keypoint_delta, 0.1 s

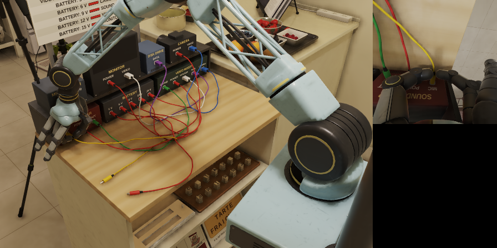R -403 790 1011, -14 99 8, -65 -3 -76, 5, tips 0 -16 158, 30 117 163, 0 12 160, -30 114 166. Camera 832, 0 59 81, 100 0 0

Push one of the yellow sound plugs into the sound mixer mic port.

R499499501508500510492499491t500494500i500508494m500506500r500510491
